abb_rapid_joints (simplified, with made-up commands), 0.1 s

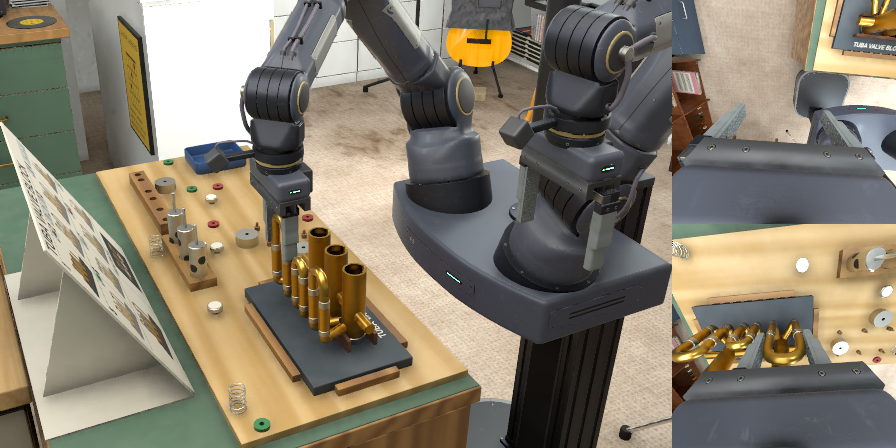R joints -29 47 9 77 -24 70 47, 479 50 995, 0 0 -100, 0 -100 0, 53. L joints 1 -17 -12 106 -23 86 -12, 266 377 1124, 0 0 -100, 0 -100 0, 110. Torso joints 514. Base. Camera 856 995 1583, -39 -79 -48, -90 44 1
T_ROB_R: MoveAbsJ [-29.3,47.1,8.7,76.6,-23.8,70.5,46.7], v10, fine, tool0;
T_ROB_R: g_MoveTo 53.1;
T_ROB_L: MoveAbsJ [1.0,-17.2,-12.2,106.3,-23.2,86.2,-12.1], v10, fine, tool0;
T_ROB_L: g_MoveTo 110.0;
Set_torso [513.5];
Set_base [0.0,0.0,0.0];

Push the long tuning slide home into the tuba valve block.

T_ROB_R: MoveAbsJ [-29.4,47.2,8.7,76.5,-23.8,70.6,46.7], v10, fine, tool0;
T_ROB_R: g_MoveTo 68.1;
